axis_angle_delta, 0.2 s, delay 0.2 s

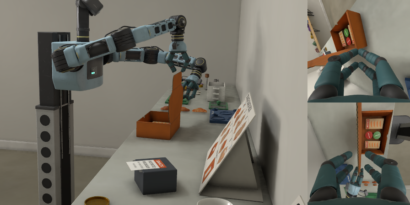R 532 46 312, 7 0 -100, -100 0 -7, 28, tips 18 -22 131, 19 22 131, -19 22 131, -19 -22 131. L 543 214 147, -25 -65 -72, 26 67 -70, 0, tips 19 5 131, 19 -8 131, -19 -7 131, -19 6 131. Base. Camera 865 -1739 502, -24 95 -19, 97 25 2

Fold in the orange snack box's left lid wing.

right position: 0.1 0.0 -7.2; rotation: 0.63 0.76 0.16 0.1; gripper: 1.0; thumb: 0.0 0.9 0.0; index: 0.0 -0.9 0.0; middle: 0.0 -0.8 0.0; ring: 0.0 0.8 0.0
left position: 0.0 0.0 -0.1; rotation: 0.81 0.58 0.05 0.1; thumb: 0.0 -0.2 -0.1; index: 0.0 0.5 -0.2; middle: 0.0 0.4 -0.2; ring: 0.0 -0.4 -0.2
base: 0.0 0.0 0.0
